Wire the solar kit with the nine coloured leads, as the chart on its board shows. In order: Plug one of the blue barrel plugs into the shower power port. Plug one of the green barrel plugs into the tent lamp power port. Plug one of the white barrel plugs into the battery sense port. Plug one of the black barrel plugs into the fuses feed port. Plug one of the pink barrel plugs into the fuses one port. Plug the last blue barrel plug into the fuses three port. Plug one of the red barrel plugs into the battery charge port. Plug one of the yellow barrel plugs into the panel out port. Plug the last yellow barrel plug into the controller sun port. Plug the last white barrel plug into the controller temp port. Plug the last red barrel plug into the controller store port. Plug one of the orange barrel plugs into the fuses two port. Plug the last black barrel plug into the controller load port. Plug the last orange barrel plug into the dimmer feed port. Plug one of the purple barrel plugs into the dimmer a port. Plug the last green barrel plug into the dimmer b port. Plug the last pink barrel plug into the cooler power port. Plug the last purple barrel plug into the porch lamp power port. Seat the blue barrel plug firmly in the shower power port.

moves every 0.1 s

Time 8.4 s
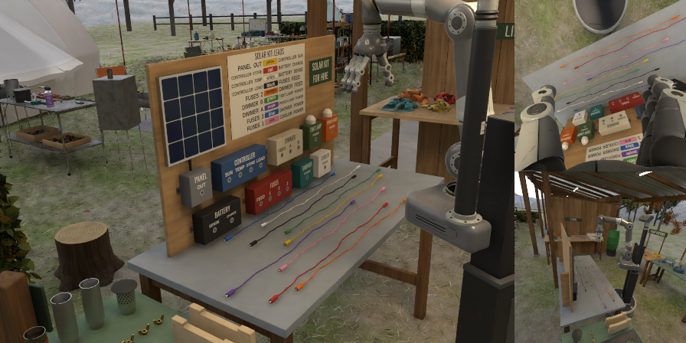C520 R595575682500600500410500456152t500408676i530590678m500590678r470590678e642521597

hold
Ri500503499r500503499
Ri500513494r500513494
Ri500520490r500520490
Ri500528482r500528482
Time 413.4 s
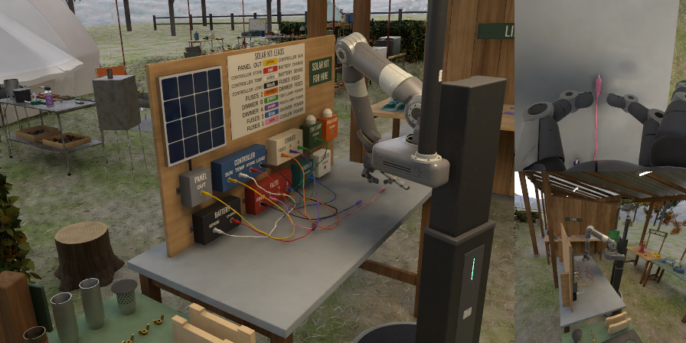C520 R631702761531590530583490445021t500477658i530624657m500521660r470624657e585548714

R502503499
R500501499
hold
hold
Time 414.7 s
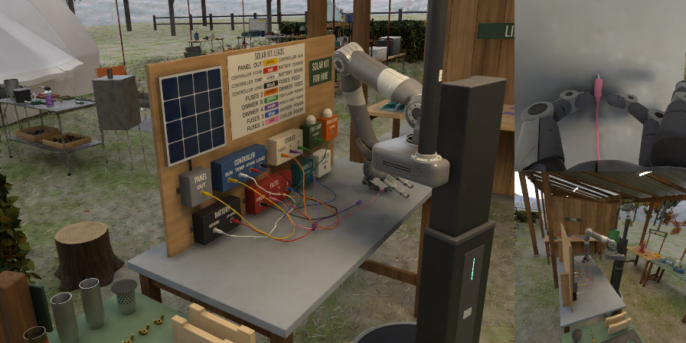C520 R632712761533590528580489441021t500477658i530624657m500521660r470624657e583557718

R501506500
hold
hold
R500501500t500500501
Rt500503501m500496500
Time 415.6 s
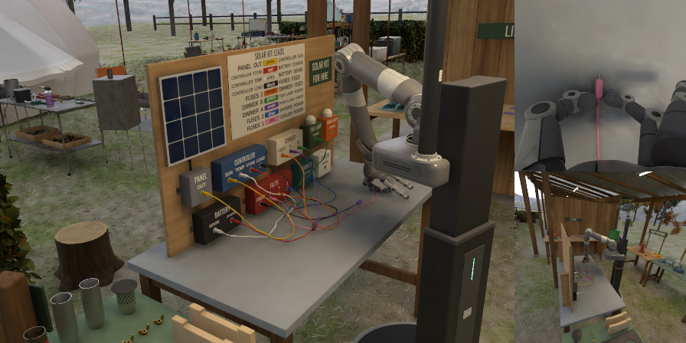C520 R632712762533590528580490441011t500481658i530624657m500516660r470624657e583558719

Rt500503500m500495500
Rt500503501m500495500
Rt500499500m500499499
Rt500501499i500499501m500495497r500499501
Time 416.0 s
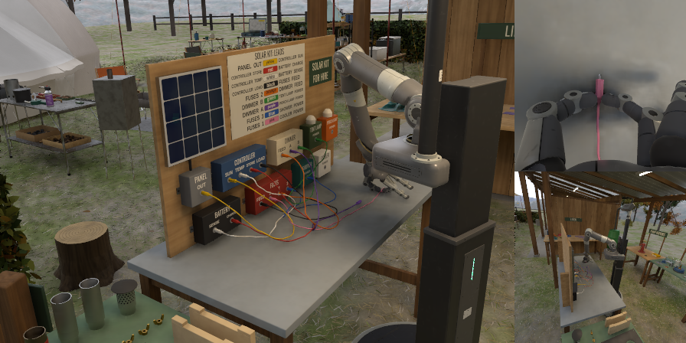C520 R632712761533590528580490441006t500483658i530624657m500513661r470624657e583558719

Ri500497502r500497502
Rt500503499i500497503m500494498r500497503
Ri500497503r500497502
R500502500t500504499i500494504m500494498r500495504
Rt500505498i500497503m500493497
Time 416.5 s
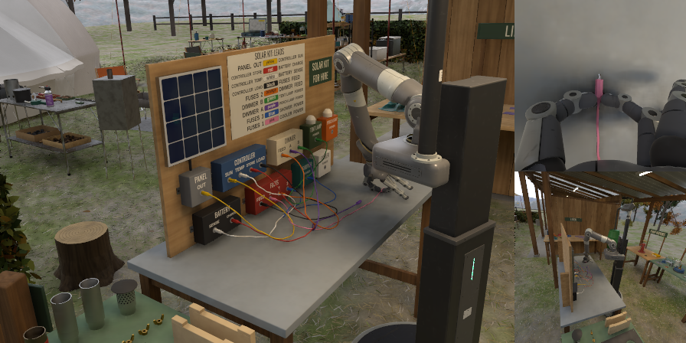C520 R632713761533590528580490441006t500482657i530620661m500512660r470620661e583558719

Rm500493496r500494505
Ri500502498m500492496r500494504
Rt500506497i500502499m500491495
R500501500
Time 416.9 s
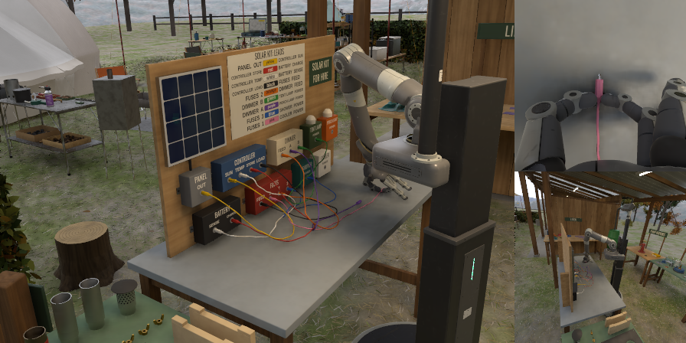C520 R632712761533590528580489441006t500482658i530615665m500512660r470616664e583558719

Rt500507497i500501499m500490495r500494504
Ri500499501m500489494r500494504
Rt500508496i500496503m500488493
Rm500487493r500494504
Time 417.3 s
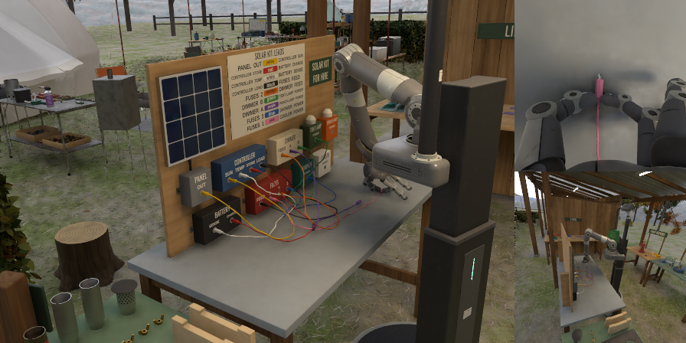C520 R632712761533590528580489441006t500483658i530615665m500512660r470614665e583558718

Rt500509495i500499501m500486492r500494504
R500500500i500498501r500493505
R499495500t500510495m500485492
R499488501m500484491r500492505
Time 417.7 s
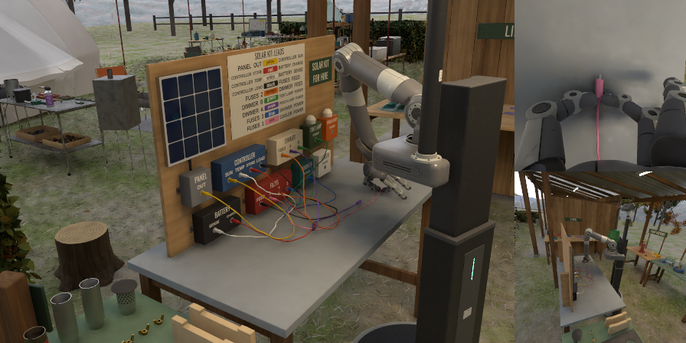C520 R632712761533590528580489441006t500483658i530612667m500512660r470611667e582557718

R498478503499496501500t500511494i500496503m500483490r500492505
R498470504497491501500t500510494i500493504m500484491r500492504
R498466505496488501500t500509495i500492505m500486492r500492505
R495465507495485501500t500510494i500495503m500484491r500492504
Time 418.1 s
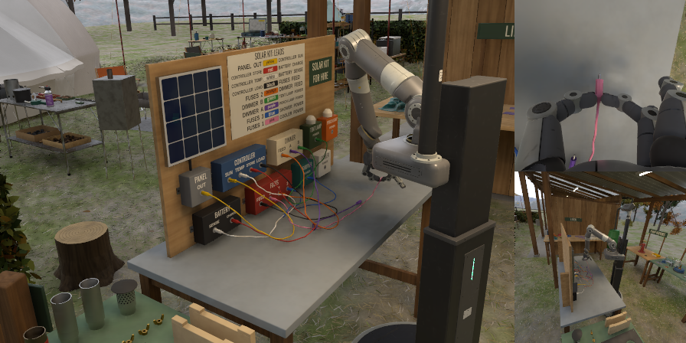C520 R631697763528592528588488454005t500483658i530605672m500512661r470600674e588545714

R493467510495483502500t500512493i500494503m500482489
R492470513495482503500t500513492m500480487
R490476516496482503500m500479487r500498501
R488481519497483503500t500515491i500496502m500478486
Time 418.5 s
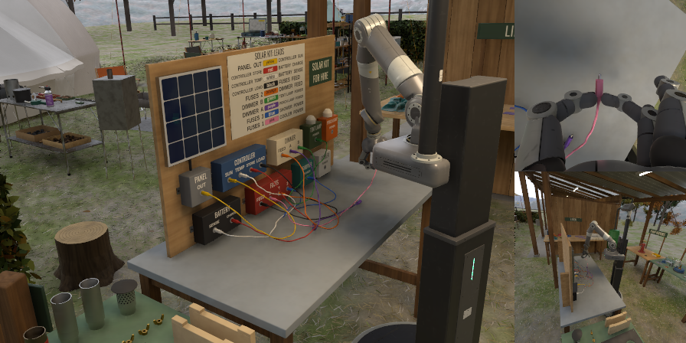C520 R626685769517594528597489481005t500483658i530600674m500512661r470596676e600531711

R485486522497483504500i500496502
R485491523497483505500
R485495524499482505500
R484499524500482505500
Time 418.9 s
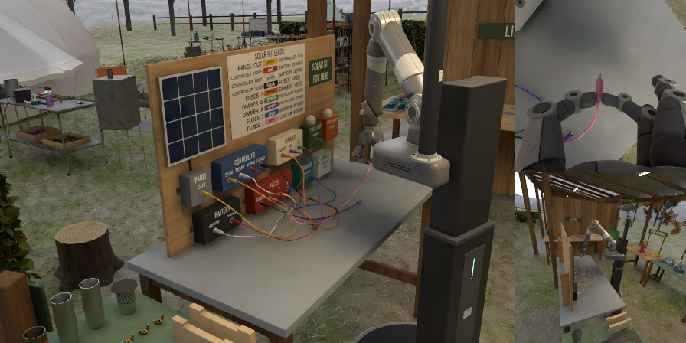C520 R619682780503596528599494508005t500483658i530596676m500512661r470595676e614528713

R484502524500483505500
R484504523501483506500
R484506522502482506500
R484507522503483505500
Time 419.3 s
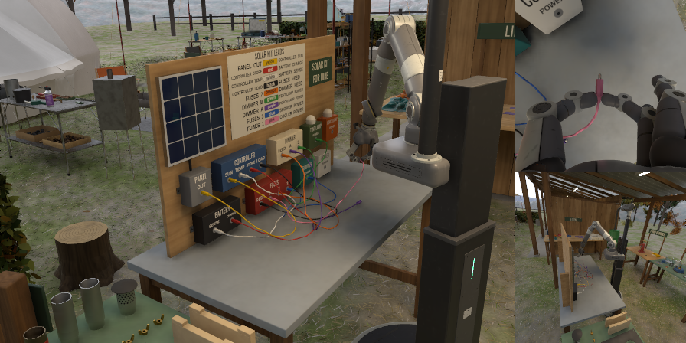C520 R612684790489595528594501535005t500483658i530596676m500512661r470595676e630532720

R483510521503483505500
R482513520504483506500
R483516520505483506500
R482518519506483505500
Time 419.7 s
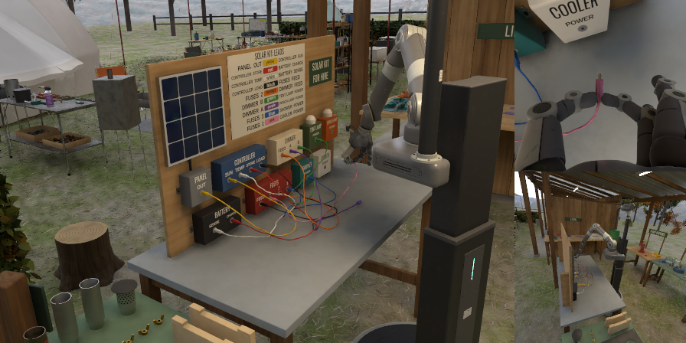C520 R604689799475592529581504558005t500483658i530596676m500512661r470595676e644542727

R480520518506483504500
R480522518506484504500
R479522518507485504500
R479520518507487503500i500498500r500499500
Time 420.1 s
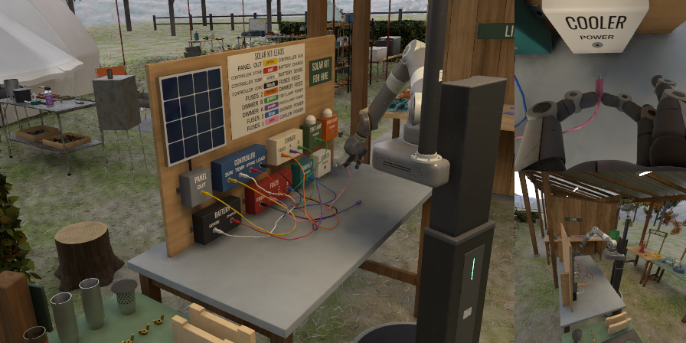C520 R594698807463588530564501576005t500483658i530596676m500512661r470595676e654558734

R479515517504492502500
R481511514
R486506510
R491503507t500513491m500480487e496508503
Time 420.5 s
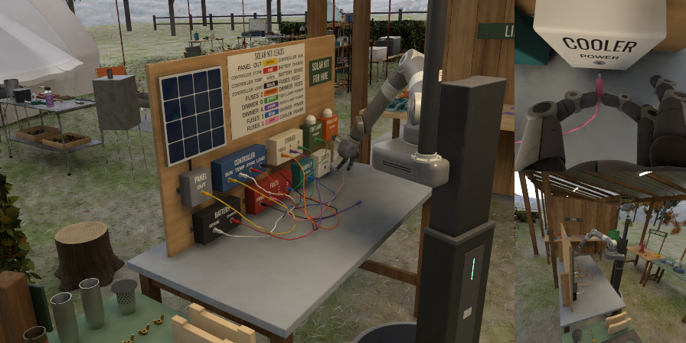C520 R587702813461587530561500579005t500483658i530594676m500512661r470594676e652568737

R495501503t500510494i500499501m500485492r500498501
Rt500508495m500489494
Rr500499501
Rr500501500
Ri500501500
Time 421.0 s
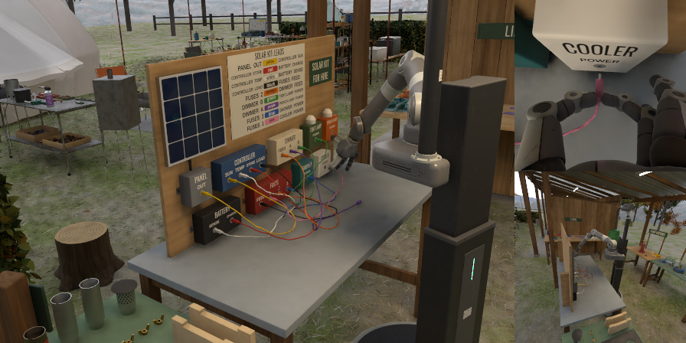C520 R586702813461587530561500579005t500483658i530593677m500512661r470593677e651569738

hold
hold
R496500502
R493499505499499499500
R493499505
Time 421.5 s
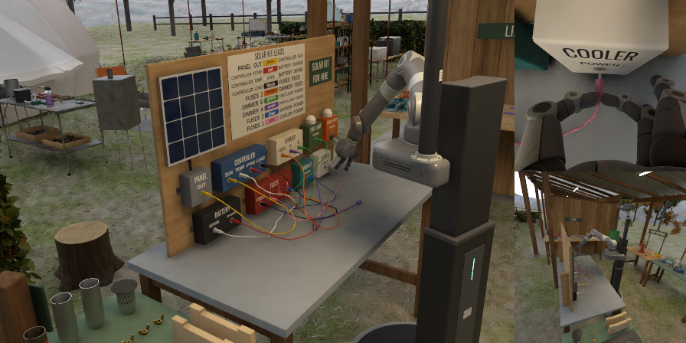C520 R585702814461587530560500580005t500483658i530594677m500512661r470594677e650569738

R496500504
R498500502
R498499501
R498499501
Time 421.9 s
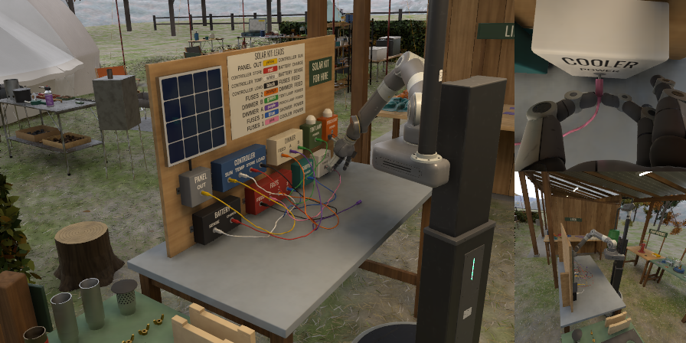C520 R584702815461587529560500580005t500483658i530594677m500512661r470594677e648570738

Ri500500499m500488493
Rt500510494m500486492r500501499
Rt500511493m500484490
Rt500513492m500481488
Rt500514491m500479486
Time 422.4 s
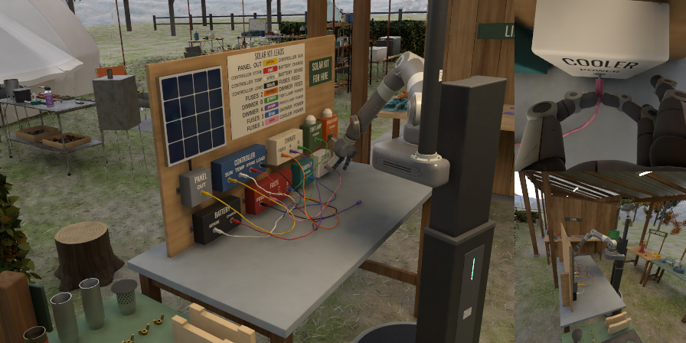C520 R583702815461587529560500580005t500483658i530594676m500512661r470595676e648570738

Rt500515491m500478486e506504500
Re510506500
Re509506500
Re509506500
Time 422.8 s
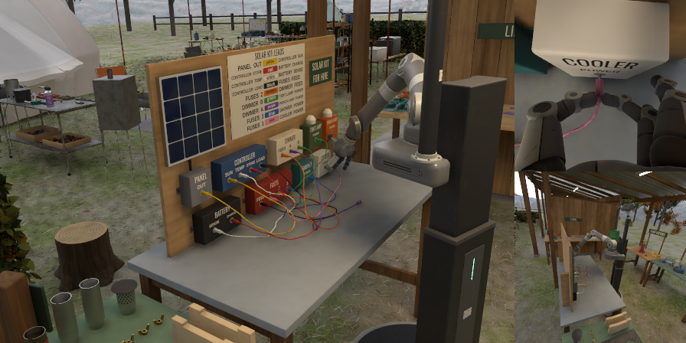C520 R583702815461587529560500580005t500483658i530594676m500512661r470595676e651572738

Re509507500
Re511507499
Re511508499
Re511508499
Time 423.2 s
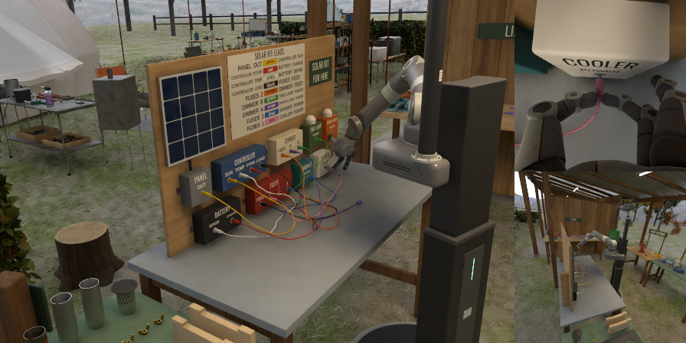C520 R583702815461587529560500580005t500483658i530594676m500512661r470595676e656575738

Re512510499
Re510509499
R498499502
R497498502
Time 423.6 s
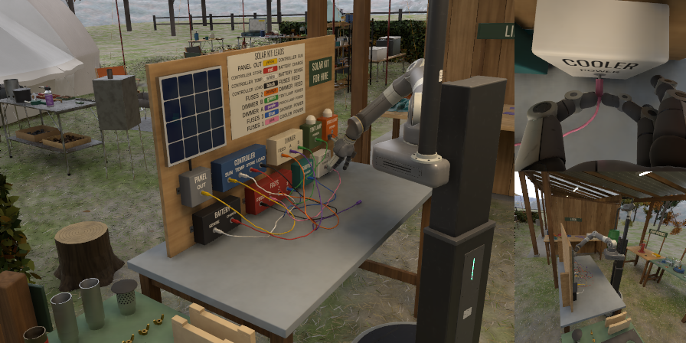C520 R583702816461587529560500580005t500483658i530594676m500512661r470595676e659578738

R497497502
R497497503
R496498503
hold
R498498502
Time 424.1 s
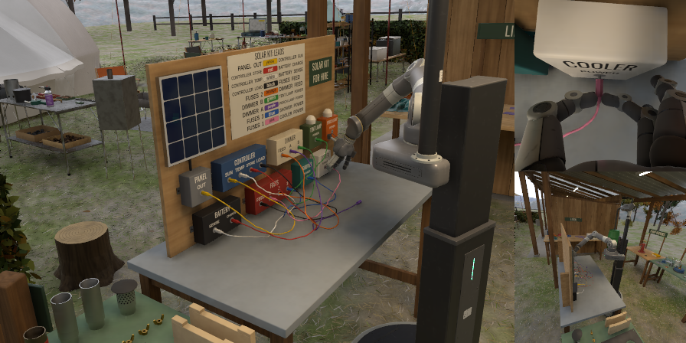C520 R583701816461588529560500580005t500483658i530594676m500512661r470595676e659578738

R499499501502500502500
R499500501506501507500
R500501500510501512500
R500501500511501514500
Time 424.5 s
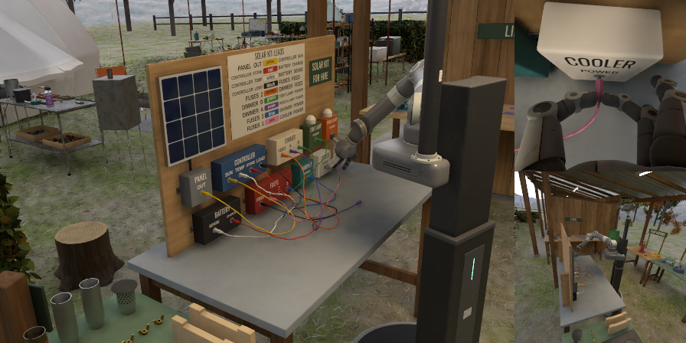C520 R583701816453581536561499579005t500483658i530594676m500512661r470595676e664579737

R500501500511501514500
R500501500511501514500
R500501500511501514500e530532491
R500501500511501514500
